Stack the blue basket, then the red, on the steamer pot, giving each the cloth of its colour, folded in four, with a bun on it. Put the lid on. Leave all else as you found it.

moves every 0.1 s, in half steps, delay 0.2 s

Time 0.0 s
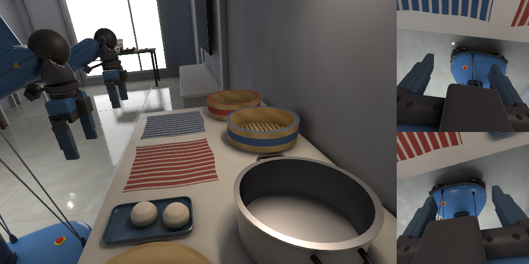C525 R421564377500600500501500400094e346527360 L417564468500600500501500400094e340529463

hold
B501501500
B505502500
B509504500
B514507500
B518510499
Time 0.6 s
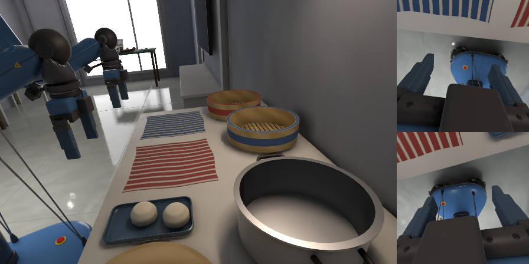C525 R423564378500600500501500400094e348527361 L418564468500600500501500400094e342529464

B523512499
B526513500
B529514500
B531516499
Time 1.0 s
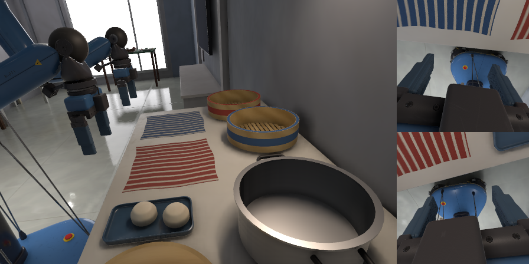C525 R433564383500600500501500400094e357527366 L428564473500600500501500400094e352529469

B533517499
B535518499
B536518500
B536518500
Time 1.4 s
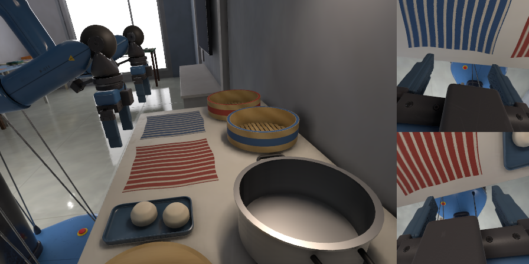C525 R447564390500600500501500400094e372527373 L443564480500600500501500400094e366529476

B536518499
B535518499
B534517499
B532516499
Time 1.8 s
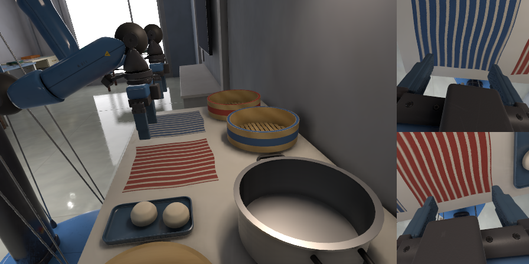C525 R463564398500600500500500400094e387527381 L459564488500600500500500400094e382529484

B529514500
B526513500
B523511499
B518510499
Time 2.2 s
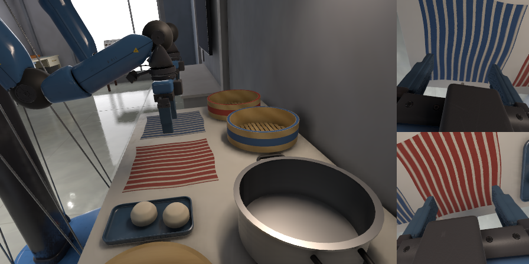C525 R476564404500600500500500400094e400527388 L472564495500600500500500400094e395529490

B514507500
B510505500
B505503500
L498498498
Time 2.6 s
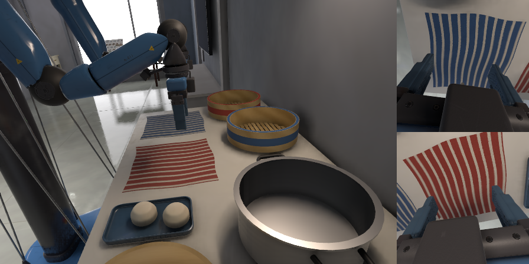C525 R482564407500600500500500400094e407527391 L479564498500600500500500400094e402529494

hold
hold
hold
hold
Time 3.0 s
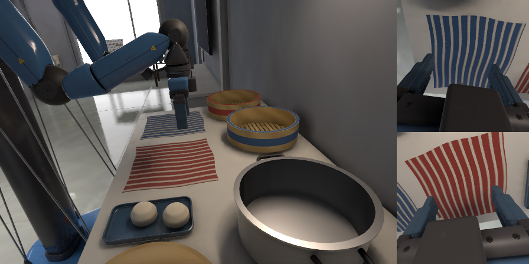C525 R482564407500600500500500400094e407527391 L478564498500600500500500400094e402529494

R491514527501476494493 L487518512501526494491
R479528557501452490485 L470536522501552490482
R468536570500440498500 L461542527500562498500
R467536575497436506485 L461542527501566506473
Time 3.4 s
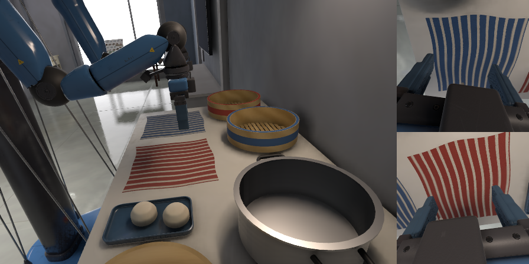C525 R481567413504600501518500402086e403528392 L476568500504600500481501402094e396530494

R471538574497436506500 L465544526503566508500
R473540574500436504492 L467546526502564504478
R473540574502436502500 L467544524500564500500
R471538574500434500492 L463542525500566500491
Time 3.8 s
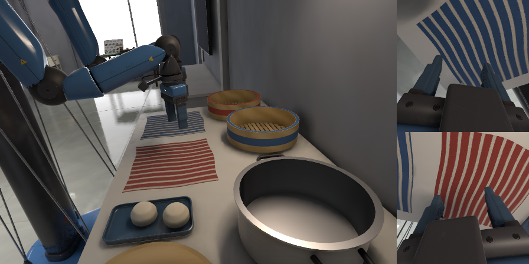C525 R474576430500600500562500422063e402528397 L468578506500600500437500423058e390532495

R469536574500434498500 L461542527500566500500
R469536574502436500492 L463542527500564500491
R471536574502436500500 L465542524500564500500
R473536574502436500493 L469540524500558500500
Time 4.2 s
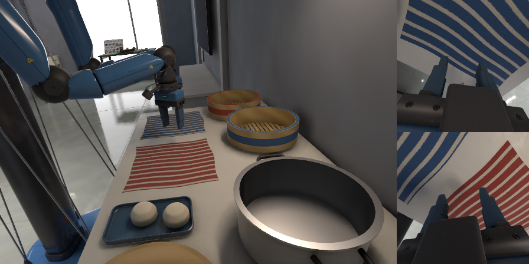C525 R467584446500600499592500461047e401527402 L459587512500600500407500462040e382532494

R474536570500440500500 L482524514502536500500
R475532561500446500500
R484518536502468500500
R495504511502490500500
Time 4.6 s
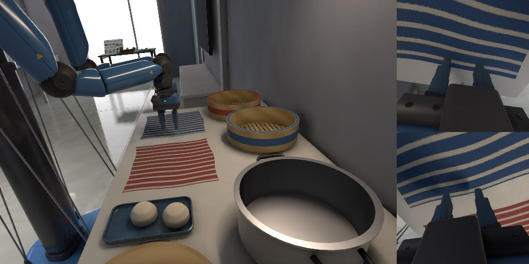C525 R461592461500600499600500506040e402525409 L455593515500600500401500490040e378533493

L500500500
hold
hold
hold
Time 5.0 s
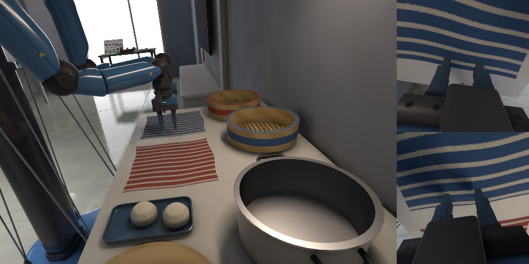C525 R461593463500600500599500511040e402525409 L455593515500600500401500490040e378533493

R502502500 L500500500
R504504498 L504504500
R505506495500502500500 L506508499500502500500
R505508493 L508508499
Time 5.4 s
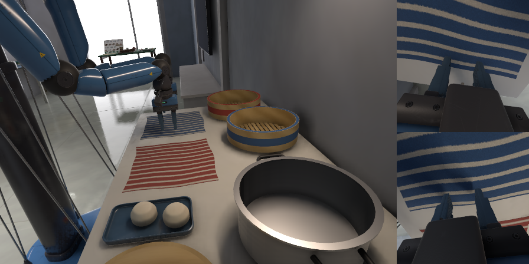C525 R461593463500600500599500511040e402525409 L456593515500600500401500489040e379533493

R505508493 L506508499
R505508495 L506508499
R505508495 L506508499
R505508495500502500500 L508508499500502500500
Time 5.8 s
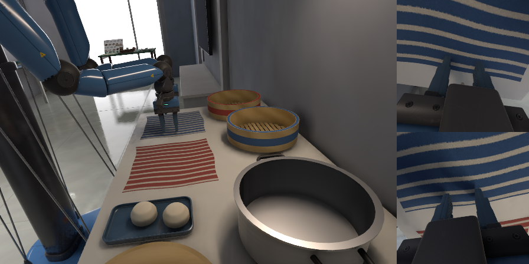C525 R462595461500600500600500510040e403525409 L457595515500600500400500490040e380533494

R503508496 L508508499
R502510498 L504508500
R500510500 L500508500
R500508500 L500508500
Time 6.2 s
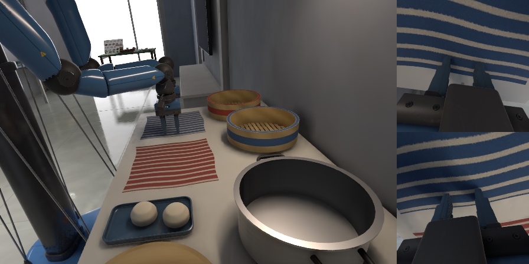C525 R463597460500600500600500509040e404525409 L459597515500600500400500491040e382532494

R500508500 L500510500
R500500500 L498498500
hold
hold
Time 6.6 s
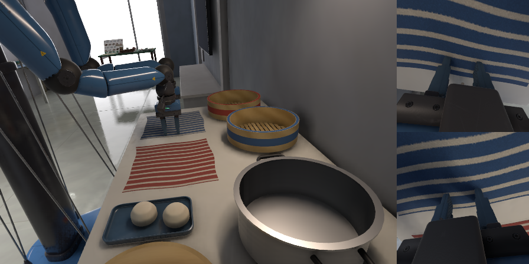C525 R463598460500600500600500509040e404525409 L458598515500600501400500491040e382532494

hold
hold
hold
R498500498 L500502498
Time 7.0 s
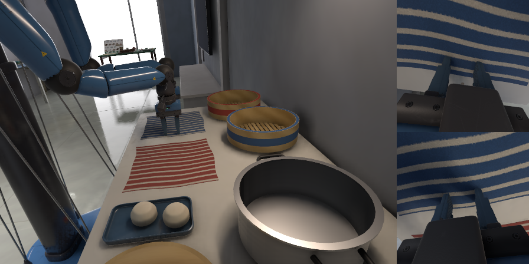C525 R463598461500600500600500509040e404525409 L458598515500600500400500491040e382533494

R496502498 L500504498498500498500
hold
R498502498500500500490 L498502500500500500490
R500502500500500500490 L498504500500500500490
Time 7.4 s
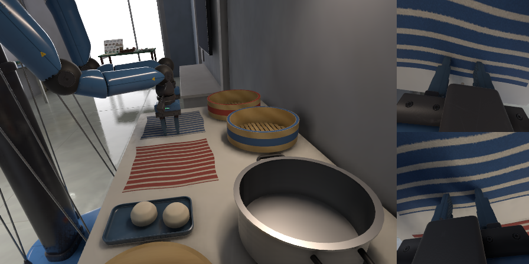C525 R463598460500600500600500509040e403525409 L458598515500600500400500491040e381532494

R500504500500500500490 L500504498500500500490
hold
L500504500500500500490
R500504500500500500490 L500504500498500500490
R500504500500500500490 L500504500498500500490
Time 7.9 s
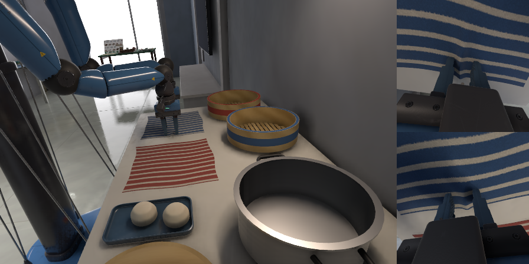C525 R463598460500600500600500509030e403525409 L458598515500600500400500491024e381533494

R500504500500500500490 L500504500500500500490
R500502500500500500490 L500504500500500500493
R500500500500500500490 L500500500500500500495
R500496500500500500493 L500496500
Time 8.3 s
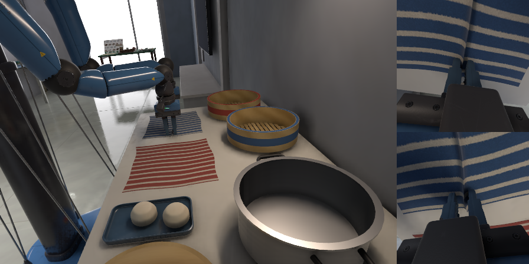C525 R463598460500600500600500509019e403525409 L458598515500600500400500491005e381533494

R500492500500500500495 L500494500
R500492500500500500491 L500492500
R500494500 L498494500
hold
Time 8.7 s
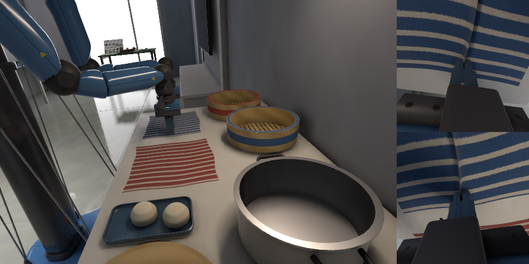C525 R463597460500600500600500509002e403525409 L458597515500600500400500491002e381533494

hold
hold
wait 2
R486468498 L486468498
R469436496 L469434498
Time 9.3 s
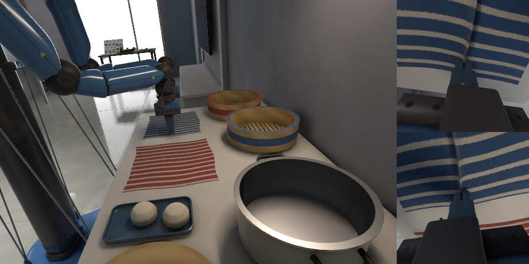C525 R463597460500600500600500509002e403525409 L458597515500600500400500491002e381533494

R461418497 L461418497
R457414495 L457414497
R457410495502500500500 L457412497502500496500
R463414496504500498500 L463414496503500490500
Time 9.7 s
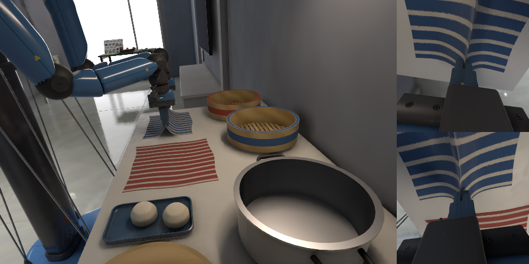C525 R457583460501600500600499509002e397528405 L452583514501600500400501491002e374533492

R480434498507500493500 L478432499503500488500
R500456500511500491500 L498456500503500490500
R533492504502500498500 L532492502501500494500
R563520506491500509500 L565522506
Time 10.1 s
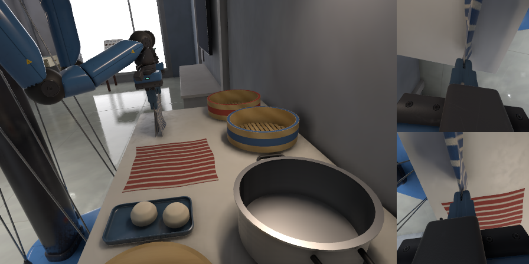C525 R450566459505600505599495509002e393529402 L446566514508600502401509491002e368532490

R582530508489500511500 L582530508499500506500
R584528508 L584528510497500510500
R579530506498500500500 L577530507497500512500
R573534505 L571536503497500510500
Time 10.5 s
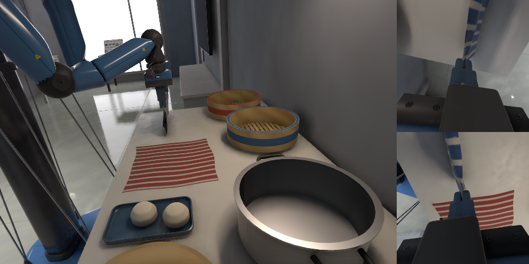C525 R464570461500600500600500509002e406524410 L459570515507600502401507491002e383532495

R565544504 L565542504499500506500
R559554505 L559552505
R553558506503500494500 L551558504
R545560505507500489500 L545560505
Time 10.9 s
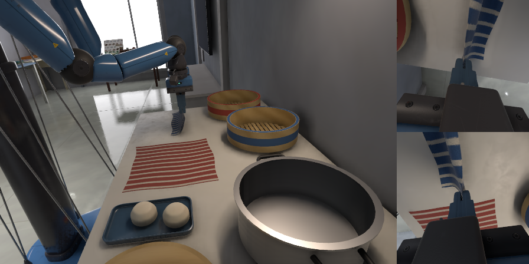C525 R480579462499600500600501509002e417517415 L475579516500600500400500491002e399529498

R537560504508500487500 L537558504
R529552503508500487518 L529552503500500498518
R518530502507500491500 L516530500
L506508499
